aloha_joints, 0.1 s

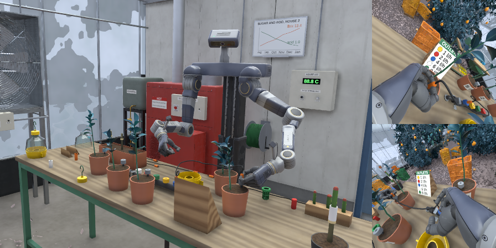R joints -1 15 -5 83 58 -64 2, 494 26 194, -21 81 -54, 97 25 0, 22, tips 16 21 106, 16 73 108, 6 43 74, -10 40 66, -21 39 60. L joints 83 60 -108 52 -22 51 160, 500 397 157, 24 -92 -32, -91 -33 26, 0, tips 16 -37 103, 20 -58 106, 7 -46 62, -10 -44 56, -22 -42 51. Torso joints 762. Base. Camera 1665 1015 624, -77 -61 -18, -63 78 3
[1.445, 1.054, -1.887, 0.905, -0.389, 0.893, 2.787, 0.00, 0.016, -0.037, 0.103, 0.020, -0.058, 0.106, 0.007, -0.046, 0.062, -0.010, -0.044, 0.056, -0.022, -0.042, 0.051, -0.022, 0.256, -0.087, 1.440, 1.014, -1.116, 0.031, 0.23, 0.016, 0.021, 0.106, 0.016, 0.073, 0.108, 0.006, 0.043, 0.074, -0.010, 0.040, 0.066, -0.021, 0.039, 0.060, 0.762, 0.000, 0.000, 0.000]

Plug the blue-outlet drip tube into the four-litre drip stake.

[1.456, 1.068, -1.897, 0.924, -0.392, 0.890, 2.807, 0.01, 0.021, -0.058, 0.090, 0.023, -0.038, 0.092, 0.007, -0.046, 0.062, -0.010, -0.044, 0.056, -0.022, -0.042, 0.051, -0.021, 0.254, -0.088, 1.447, 1.012, -1.119, 0.035, 0.23, 0.016, 0.021, 0.107, 0.016, 0.073, 0.108, 0.006, 0.043, 0.074, -0.010, 0.040, 0.066, -0.021, 0.039, 0.059, 0.761, 0.000, 0.000, 0.000]
